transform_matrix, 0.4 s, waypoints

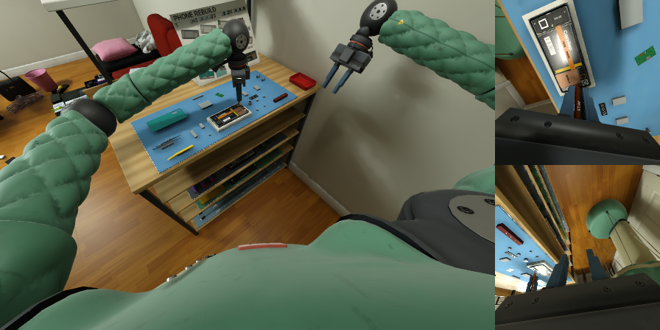R 614 -455 157, -20 46 -86, -91 -41 0, 34. L 748 -137 84, -1 0 -100, 99 -12 -1, 12. Base. Camera 130 -23 506, 54 -13 -83, -24 -97 0
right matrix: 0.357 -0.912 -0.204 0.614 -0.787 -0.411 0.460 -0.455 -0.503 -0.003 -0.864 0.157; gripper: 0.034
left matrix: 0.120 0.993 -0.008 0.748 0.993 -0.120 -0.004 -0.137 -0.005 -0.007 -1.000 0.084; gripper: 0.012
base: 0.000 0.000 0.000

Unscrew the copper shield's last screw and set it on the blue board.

right matrix: 0.356 -0.912 -0.205 0.615 -0.787 -0.411 0.460 -0.455 -0.503 -0.003 -0.864 0.157
left matrix: 0.125 0.992 -0.010 0.749 0.992 -0.125 -0.001 -0.138 -0.002 -0.009 -1.000 0.093; gripper: 0.000
